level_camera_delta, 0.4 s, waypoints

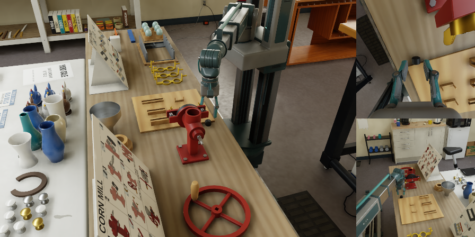R 119 720 1056, 0 98 -17, -100 1 3, 38. Base. Camera 771, 0 58 82, 100 1 0

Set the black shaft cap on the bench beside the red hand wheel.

R499541493500499501496
